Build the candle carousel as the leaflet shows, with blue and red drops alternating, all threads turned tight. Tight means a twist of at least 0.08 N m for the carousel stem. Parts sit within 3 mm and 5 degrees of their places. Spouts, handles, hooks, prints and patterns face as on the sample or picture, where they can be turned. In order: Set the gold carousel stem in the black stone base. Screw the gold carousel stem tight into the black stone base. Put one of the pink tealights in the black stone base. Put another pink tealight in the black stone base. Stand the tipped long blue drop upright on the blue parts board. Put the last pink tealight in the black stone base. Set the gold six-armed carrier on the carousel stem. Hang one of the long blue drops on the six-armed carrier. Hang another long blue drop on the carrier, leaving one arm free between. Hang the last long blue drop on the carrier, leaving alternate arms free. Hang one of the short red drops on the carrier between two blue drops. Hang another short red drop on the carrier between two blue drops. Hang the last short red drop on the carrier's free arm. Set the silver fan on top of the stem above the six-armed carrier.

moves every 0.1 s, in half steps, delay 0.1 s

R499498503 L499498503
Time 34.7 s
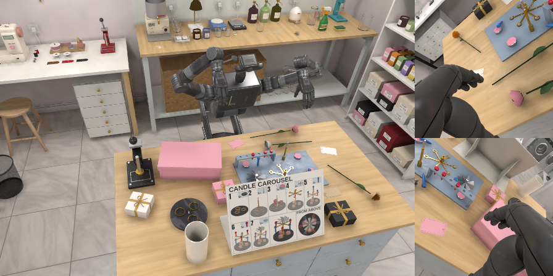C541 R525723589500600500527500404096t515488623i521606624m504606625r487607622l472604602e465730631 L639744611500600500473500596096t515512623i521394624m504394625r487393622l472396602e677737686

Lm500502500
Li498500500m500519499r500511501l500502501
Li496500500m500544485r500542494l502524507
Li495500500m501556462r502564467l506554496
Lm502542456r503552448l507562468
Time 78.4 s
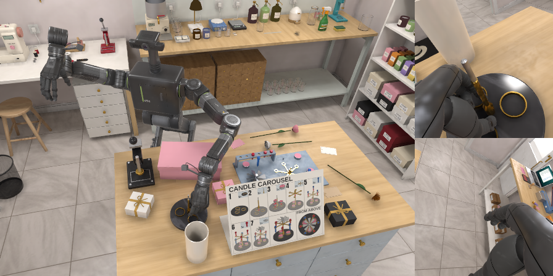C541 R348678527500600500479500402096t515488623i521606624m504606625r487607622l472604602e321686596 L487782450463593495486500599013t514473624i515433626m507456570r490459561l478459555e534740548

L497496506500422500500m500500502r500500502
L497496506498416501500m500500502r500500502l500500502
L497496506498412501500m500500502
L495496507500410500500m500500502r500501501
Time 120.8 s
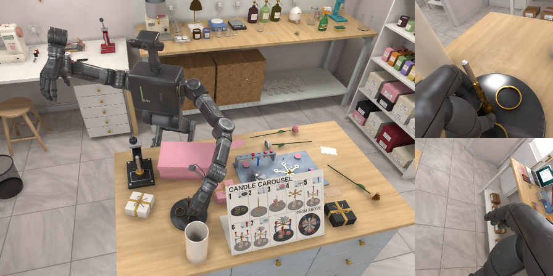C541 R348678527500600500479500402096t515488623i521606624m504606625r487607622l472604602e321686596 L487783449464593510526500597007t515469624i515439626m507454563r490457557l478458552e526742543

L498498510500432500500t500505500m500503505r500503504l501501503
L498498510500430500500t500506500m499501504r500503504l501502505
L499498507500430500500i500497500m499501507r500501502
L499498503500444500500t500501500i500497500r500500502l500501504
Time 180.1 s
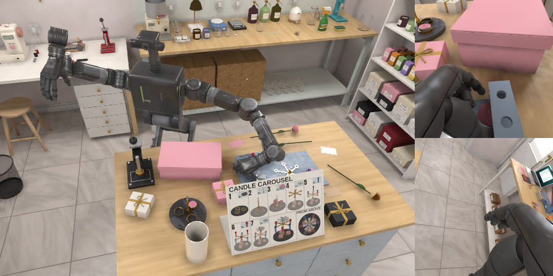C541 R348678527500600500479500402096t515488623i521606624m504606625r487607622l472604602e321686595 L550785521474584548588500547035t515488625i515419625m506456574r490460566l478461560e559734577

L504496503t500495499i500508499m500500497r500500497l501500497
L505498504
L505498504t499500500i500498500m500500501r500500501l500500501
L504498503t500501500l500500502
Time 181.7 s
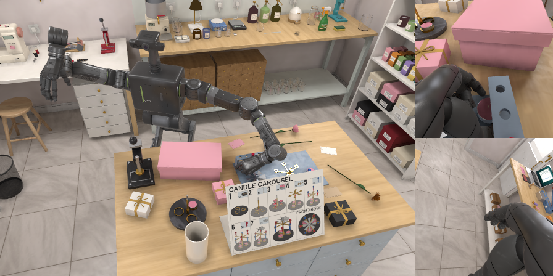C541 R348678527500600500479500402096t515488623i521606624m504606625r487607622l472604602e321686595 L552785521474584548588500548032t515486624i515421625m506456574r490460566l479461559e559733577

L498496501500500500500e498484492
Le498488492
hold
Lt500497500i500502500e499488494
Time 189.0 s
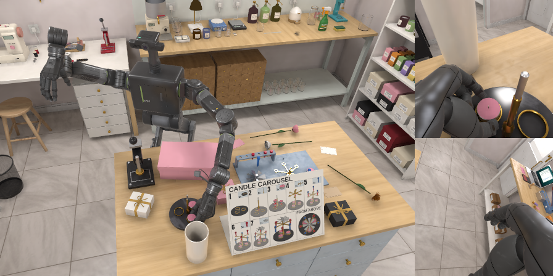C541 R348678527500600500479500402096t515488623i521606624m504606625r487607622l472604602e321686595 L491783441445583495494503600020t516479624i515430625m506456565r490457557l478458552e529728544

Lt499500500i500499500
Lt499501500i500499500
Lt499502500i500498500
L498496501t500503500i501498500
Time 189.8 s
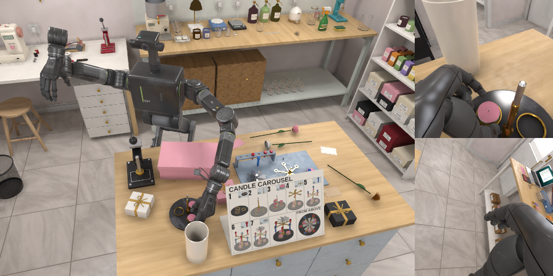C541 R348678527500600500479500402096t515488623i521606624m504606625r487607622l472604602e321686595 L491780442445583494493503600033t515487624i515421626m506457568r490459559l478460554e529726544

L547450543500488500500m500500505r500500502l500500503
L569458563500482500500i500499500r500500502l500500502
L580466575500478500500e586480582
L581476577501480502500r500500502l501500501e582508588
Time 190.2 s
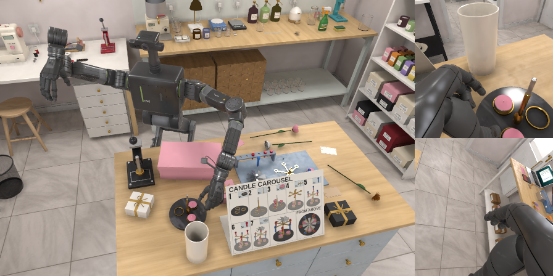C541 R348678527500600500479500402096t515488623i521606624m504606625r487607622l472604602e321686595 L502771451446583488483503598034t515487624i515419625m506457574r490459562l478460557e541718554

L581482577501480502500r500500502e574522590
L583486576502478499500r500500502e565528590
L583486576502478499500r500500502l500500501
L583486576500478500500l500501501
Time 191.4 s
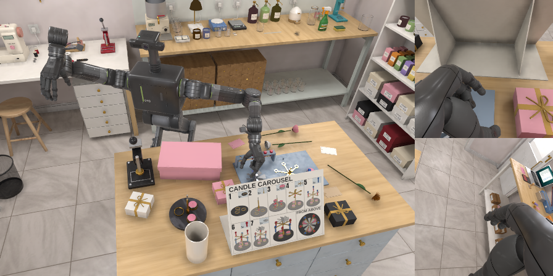C541 R348678527500600500479500402096t515488623i521606624m504606625r487607622l472604602e321686595 L556766497456582464438501579034t515487624i515419625m506457574r490460566l478461559e568740610

L606498526500480500500e498514522
L608502525500478500500e498512517
L605500524500478500500e498508510
L609500527500478500500
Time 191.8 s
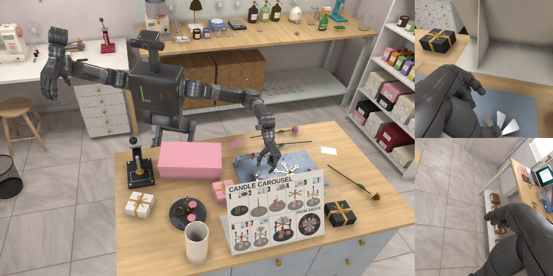C541 R348678527500600500479500402096t515488623i521606624m504606625r487607622l472604602e321686595 L579766502462582458427501568034t515487624i515419625m506457574r490460566l478461559e567743616

L606500526500478500500
L606502526500476500500
L605504524500478500500
L605506524500478500500e501496484
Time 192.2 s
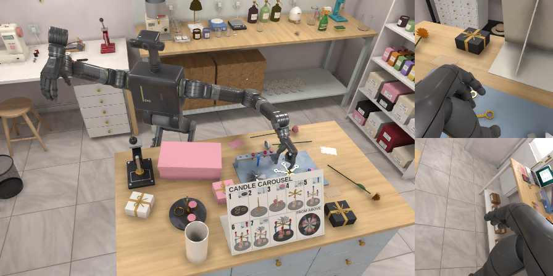C541 R348678527500600500479500402096t515488623i521606624m504606625r487607622l472604602e321686595 L602767508468582453417500556034t515487624i515419625m506457574r490460566l478461559e567743616

L605508524499478498500e501496477
L603512525499478498500e503490471
L600516522500478500500e500482466
L590524521502480499500e499480460
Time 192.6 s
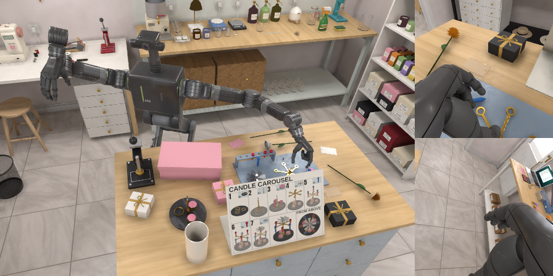C541 R348678527500600500479500402096t515488623i521606624m504606625r487607622l472604602e321686595 L625770513475582448410500543034t515487624i515419625m506457574r490460566l478461559e568742612

L566526515500484500500
L539528509499490498500
L516516505
L503504501
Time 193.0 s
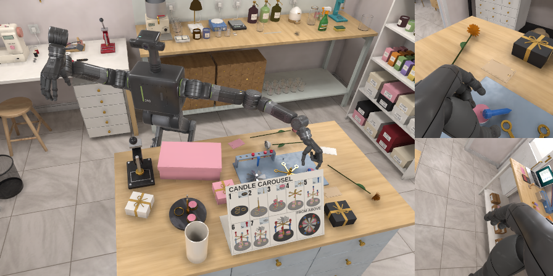C541 R348678527500600500479500402096t515488623i521606624m504606625r487607622l472604602e321686596 L638776515480582446406500534034t515487624i515419625m506457574r490460566l478461559e568738605

hold
hold
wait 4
L496496500
hold
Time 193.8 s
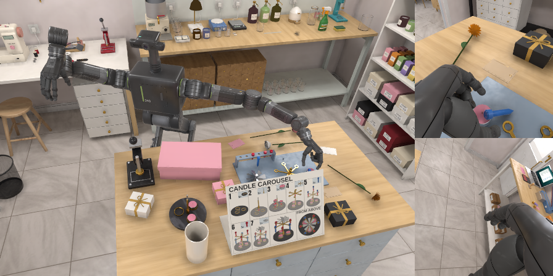C541 R348678527500600500479500402096t515488623i521606624m504606625r487607622l472604602e321686596 L638776515481582446406500534034t515487624i515419625m506457574r490460566l478461559e567738604

hold
hold
L500510500t500495500i500505500
L500524500
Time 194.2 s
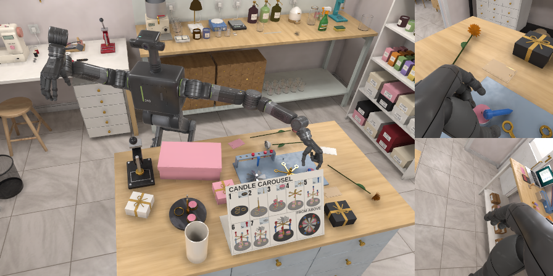C541 R348678527500600500479500402096t515488623i521606624m504606625r487607622l472604602e321686596 L638776515481582446406500534034t515487624i515419625m506457574r490460566l478461559e568738605

L500526500t500495500i500505500
L500522500t500496500i500505500
L498510501t500496500i500505500
L496502502i500505500
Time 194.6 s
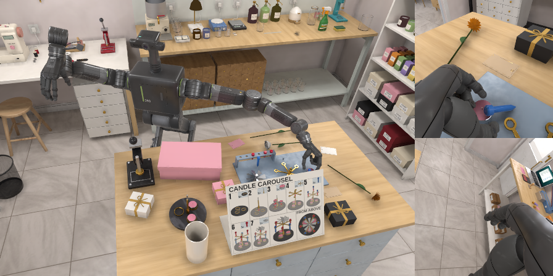C541 R348678527500600500479500402096t515488623i521606624m504606625r487607622l472604602e321686596 L638782515481582446406500534025t515482624i515426626m506457574r490460566l478461559e567738603

L496498502t500496500i500505500
Lt500496500i500505500
Li500505500
Lt500496500i500505500
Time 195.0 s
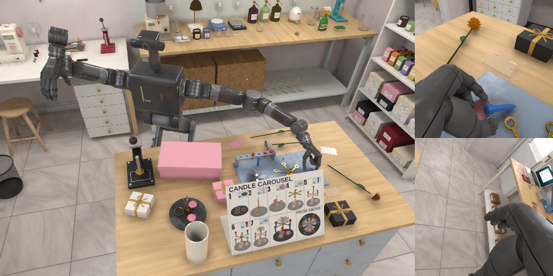C541 R348678527500600500479500402096t515488623i521606624m504606625r487607622l472604602e321686596 L638782515481582446406500534018t516477624i515432626m506457574r490460566l478461559e567738603

Lt500496500i500505500
Lt499496500i500506500
Lt499496500i500506500
Lt499496500i500506500
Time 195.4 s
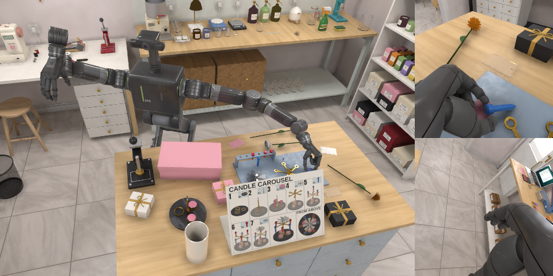C541 R348678527500600500479500402096t515488623i521606624m504606625r487607622l472604602e321686596 L638782515481582446406500534010t515473624i516438626m507457574r490460566l478461559e567738603

Lt500496500i501506500
Lt500495500i501506500
Lt501496499i501505498
L496494500t501491497i501510496m500500498r500499498l501500498
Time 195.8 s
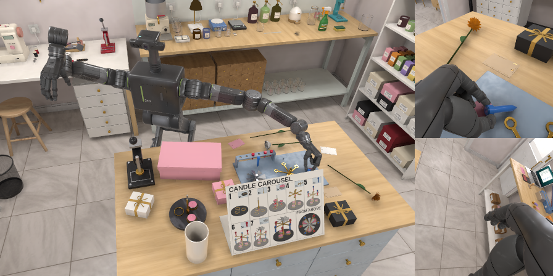C541 R348678527500600500479500402096t515488623i521606624m504606625r487607622l472604602e321686596 L638782515481582446406500534006t515470625i516442627m506457574r490460566l478461559e567738603

L488480499504502498500t501486495i502514493m500500497r500500497
L478462496507506496500i502514495m500500497l501499497
L455452492512512494500t502485496m500500497r500500497
L434450487519518488500m500500497r500500497l501500498
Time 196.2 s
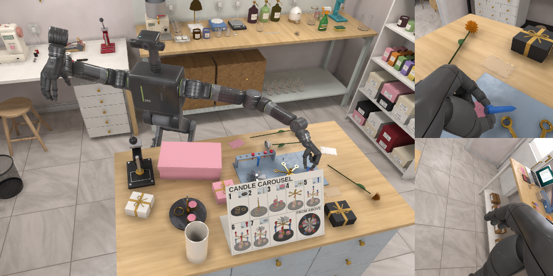C541 R348678527500600500479500402096t515488623i521606624m504606625r487607622l472604602e321686596 L636777515481584449407501536004t514469624i516443625m507457571r490460563l479460557e568738605

L423454486521522484500i502515495m500500497r500500497l500500498
L422460484523524483500
L420468485524524485500i503515494m500500497r500500497l500500498
L419470484524524485500e499500494
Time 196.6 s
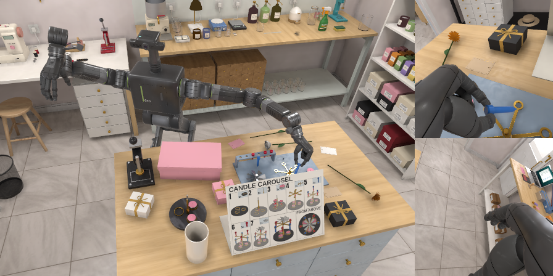C541 R348678527500600500479500402096t515488623i521606624m504606625r487607622l472604602e321686596 L620769512484593466414504551004t515469624i516443626m507456568r490460560l479460554e568738609

L419472484524524485500m500500497r500499497l500499498
L419474484524524485500
L417476485524524485500m500499497
L418478486524524485500r499499499l500499499
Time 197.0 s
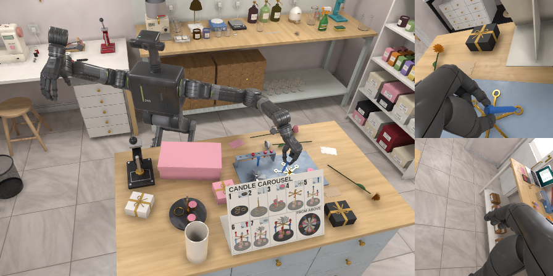C541 R348678527500600500479500402096t515488623i521606624m504606625r487607622l472604602e321686595 L604764510490598485424503565004t515470624i517444626m507456565r491459557l479459552e568737607

L419478493523524483500
L420480501519524481500
L421480512516524478500r500498499
L422480523516522478500
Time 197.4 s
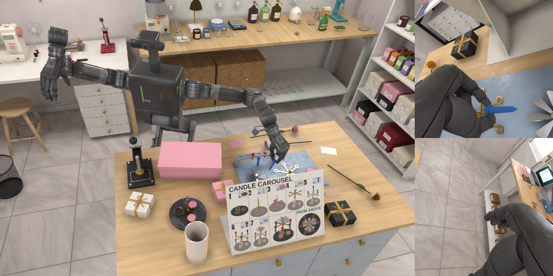C541 R348678527500600500479500402096t515488623i521606624m504606625r487607622l472604602e321686595 L588761510503600500437501577005t515470624i517444626m507455563r490459557l478458551e568734604

L422480527515522476500
L423482529515524476500
L423484529514524475500e498506501
L423486529515524476500
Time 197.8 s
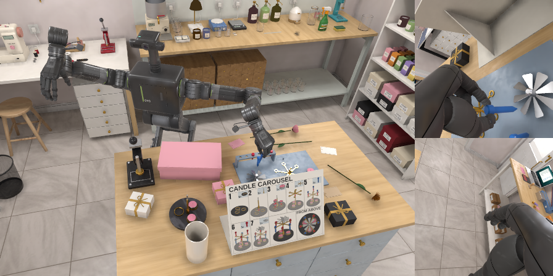C541 R348678527500600500479500402096t515488623i521606624m504606625r487607622l472604602e321686595 L573757516521597508451503587005t515470624i517444626m507455563r490457556l478458551e568734606

L422486527513524477500
L422488527513522477500t503485496i501514495
L424492528513522477500
L430496525513520477500
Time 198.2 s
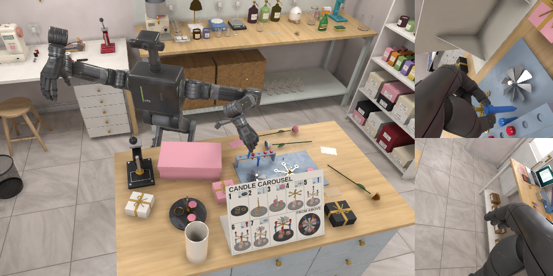C541 R348678527500600500479500402096t515488623i521606624m504606625r487607622l472604602e321686595 L557754522539591512467502594005t515469624i516443626m507455563r490457556l478458551e568733604

L447502519511516483500
L464508512508510489500
L481508507504506495500
hold
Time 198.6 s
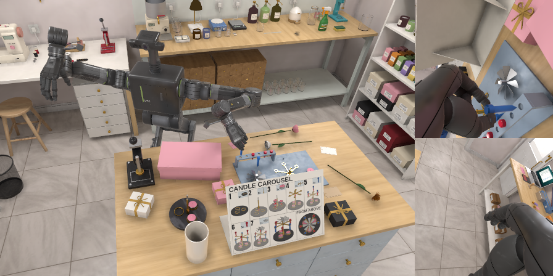C541 R348678527500600500479500402096t515488623i521606624m504606625r487607622l472604602e321686595 L548755525551585513477499597005t516469624i516443626m507455563r490457556l478458551e567732601

hold
hold
hold
hold
L500498500496500502500
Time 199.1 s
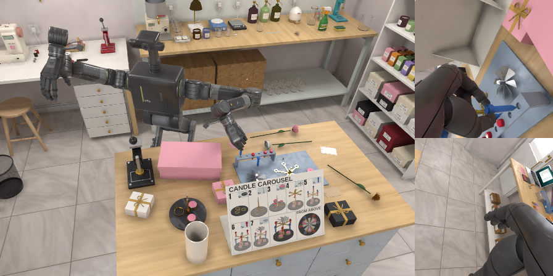C541 R348678527500600500479500402096t515488623i521606624m504606625r487607622l472604602e321686595 L548756525551585513477499597005t516469624i516443626m507455563r490457556l478458551e567732601

L500502500495500503500
L500508500495500503500
L498516501
L498520501
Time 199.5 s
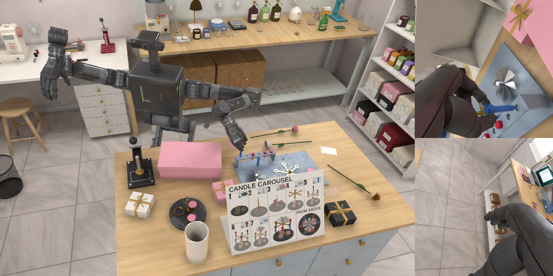C541 R348678527500600500479500402096t515488623i521606624m504606625r487607622l472604602e321686595 L548757525549586511477501597005t516469624i516443626m507455563r490457556l478458551e568732603

L498520501
L498522501
L498526501
L497532499
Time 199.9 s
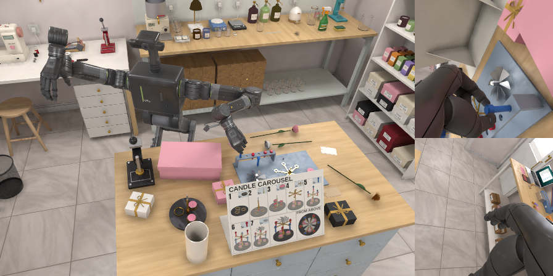C541 R348678527500600500479500402096t515488623i521606624m504606625r487607622l472604602e321686595 L548762525549586511477501597005t516469624i516443626m507455563r490457556l478458551e568733604

L498534501
L498528501
L498518501
L497514499
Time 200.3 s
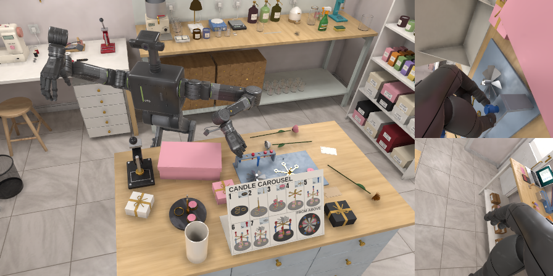C541 R348678527500600500479500402096t515488623i521606624m504606625r487607622l472604602e321686595 L548769525549586511477501597005t516469624i516443626m507455563r490457556l478458551e568733605

L498512501e498506501
L498508501e498506501
Le497506499
hold
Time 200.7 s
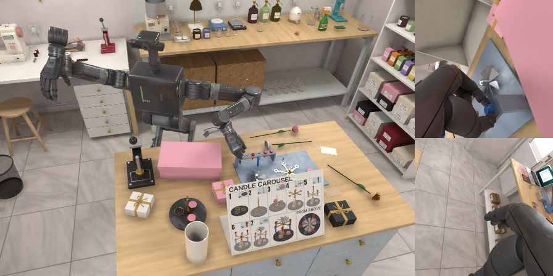C541 R348678528500600500479500402096t515488623i521606624m504606625r487607622l472604602e322686595 L548771525550586510477502597005t516469624i516443626m507455563r490457556l478458551e568734606

hold
hold
L498504501503498501500t500493498i501508497
Lt501500500i500501500
Lt500501500i500499500
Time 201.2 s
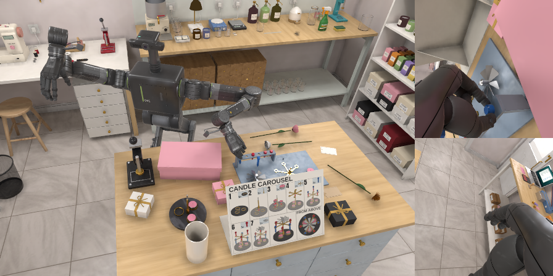C541 R348678528500600500479500402096t515488623i521606624m504606625r487607622l472604602e321686595 L548771525550586510477502597005t515469624i516443626m507455563r490457556l478458551e568734605

Lt501501500i500498500
Lt500501500i500497500
Lt500502500i499496500
Lt500508500i499487500m500500503r500502504l500501501
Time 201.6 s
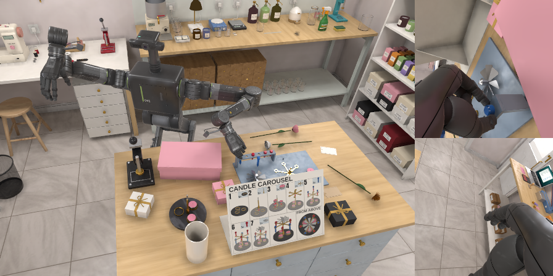C541 R348678528500600500479500402096t515488623i521606624m504606625r487607622l472604602e321686595 L548771525550586511476501597008t516472625i516442626m507455563r490457556l478458551e568734605

L499502498t500513500i499479499m500501504r500501503l501502505
L499492498t500516500i500475499m500501508r500502507l500501504
L498478501t499517500i500482500m500501507l500501503
L498472501m499500506r500500504l500500502
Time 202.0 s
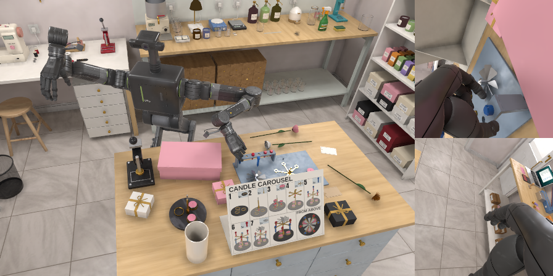C541 R348678527500600500479500402096t515488623i521606624m504606625r487607622l472604602e321686595 L548771525549586511476501597029t515483625i515423625m507456567r490459560l479460555e568734605

L500472500t500505500i500497501m499500504r500500502
L511468499t500500499r500500502l500500502
L526468498500502500500t500498500i500501500m500500501
L558472494500506500500t500499500r500500502l500500502
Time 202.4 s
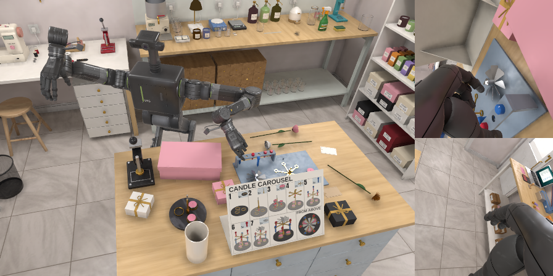C541 R348678527500600500479500402096t515488623i521606624m504606625r487607622l472604602e321686595 L549765525549586511477501597044t515494625i515413626m506457574r490459564l478460557e568733605

L584484492500510500500
L600494493500512500500l501500501e500524552
L604502491500512500500e499526546
L603508489500512500500l501501501
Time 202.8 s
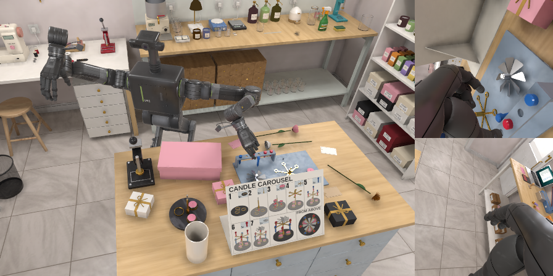C541 R348678527500600500479500402096t515488623i521606624m504606625r487607622l472604602e321686595 L565762523549586509482500598042t515493625i515414626m506457574r490459566l478460559e568737613

L603512489499512498500
L601512490499512498500
L602514492499512498500e498508510
L601516490500512500500
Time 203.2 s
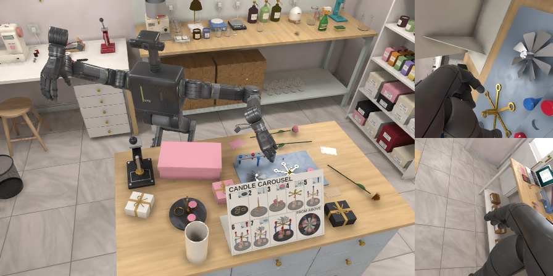C541 R348678527500600500479500402096t515488623i521606624m504606625r487607622l472604602e321686595 L587764521550587505491500600042t515493625i515414626m506457574r490459566l479461560e568739618

L603518489500512500500
L600518488499512498500
L601518490499512498500
L598520489500512500500e501490459
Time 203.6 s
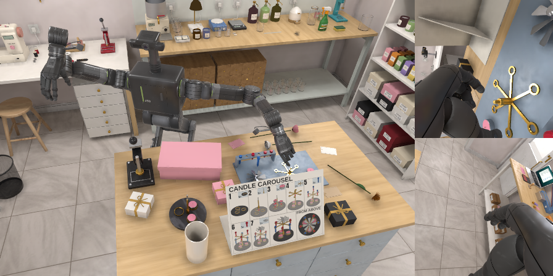C541 R348678527500600500479500402096t515488623i521606624m504606625r487607622l472604602e321686595 L609769519550587501499500600042t515493625i515414626m506457574r490459566l479461560e568738616

L598524489500512500500e499490446
L593528488499512498500
L582532489499512498500
L560530494
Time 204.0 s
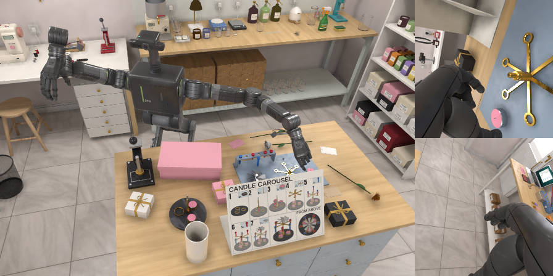C541 R348678527500600500479500402096t515488623i521606624m504606625r487607622l472604602e321686595 L630774516549587496508500600042t515493625i515414626m506457574r490459566l479461560e568735606

L536522495499504498500
L515512499
hold
hold
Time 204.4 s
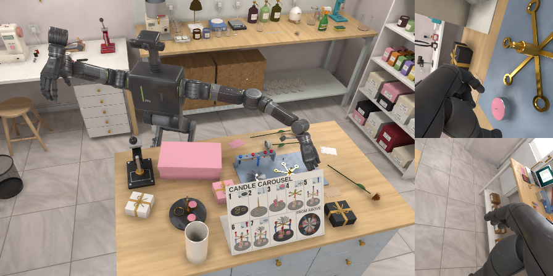C541 R348678527500600500479500402096t515488623i521606624m504606625r487607622l472604602e321686596 L640780515549587494512500599042t515493625i515414626m506457574r490459566l479461560e566731596

hold
hold
L497510499t500496500i500504500
L497522499
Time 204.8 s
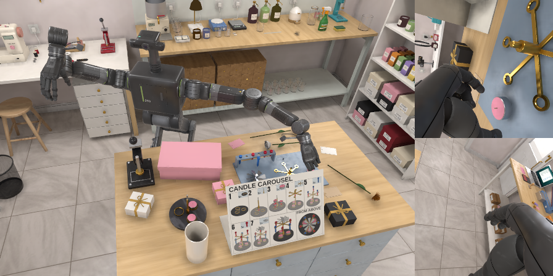C541 R348678527500600500479500402096t515488623i521606624m504606625r487607622l472604602e321686595 L640780515549587494512500599042t515493625i515414626m506457574r490459566l479461560e566731596

L497524499i500504500
L497520499t500497500i500505500
Lt500497500i500505500
L496502502t500497500i500505500
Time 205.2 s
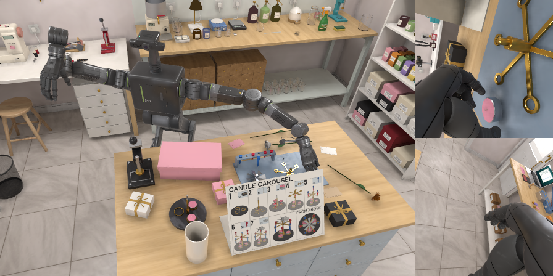C541 R348678527500600500479500402096t515488623i521606624m504606625r487607622l472604602e321686595 L640785515550587494512500599035t515488625i515420626m506457574r490459566l479461560e566731594

Lt500497500i500505500
Lt500496500i500505500
Lt500496500i500506500
Lt500496500i500506500
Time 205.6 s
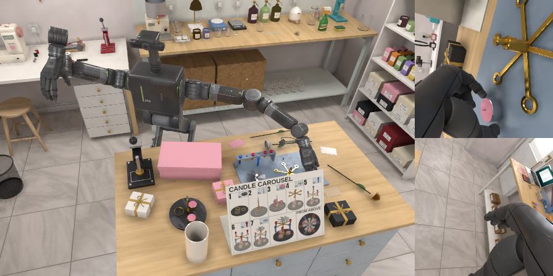C541 R348678527500600500479500402096t515488623i521606624m504606625r487607622l472604602e321686595 L640785515550587494512500599028t515484625i515426626m506457574r490459566l479461560e566731594

Lt500495500i500506500
Lt500495500i500506500
Lt500495500i500506500
Lt500497499i500504499
Lt501493499i501508498m500500497r500500497l500500498
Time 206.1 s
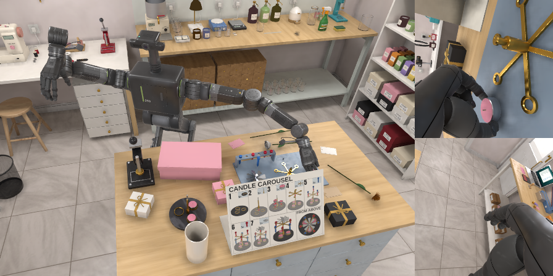C541 R348678527500600500479500402096t515488623i521606624m504606625r487607622l472604602e321686595 L640785515550587494512500599021t515481625i515431626m506457574r490459566l479461560e566731594

L498494501
L498480501t501491499i501509498m500500497r500500497l501500497
L496466502m500500497r500500497l501499497
L496462502m500500497r500500497
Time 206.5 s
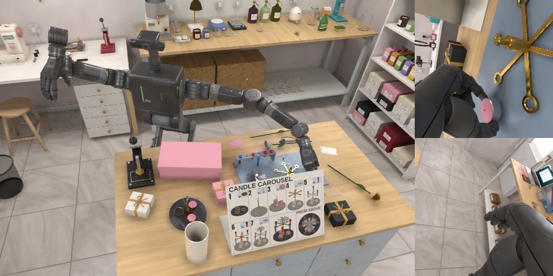C541 R348678527500600500479500402096t515488623i521606624m504606625r487607622l472604602e321686595 L640784515550587494512500599021t515480625i515432626m506457571r490459564l479461558e566731594

L496466502m500500497r500500497l500500498
L496478502m500500497r500500497l500500498
L498490501
Lt500491498m500500497r500499498l500499498
